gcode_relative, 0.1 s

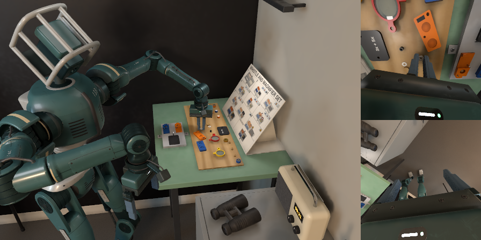R 495 -223 260, 0 0 -100, 0 -100 0, 110. L 371 495 25, 0 0 -100, -96 -28 0, 13. Base. Camera 871 -718 904, -38 75 -54, 90 43 -4

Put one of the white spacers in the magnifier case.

T2 G91 G1 X-9.7 Y-11.3 Z11.9 A0.0 B0.0 C0.0 S10.8
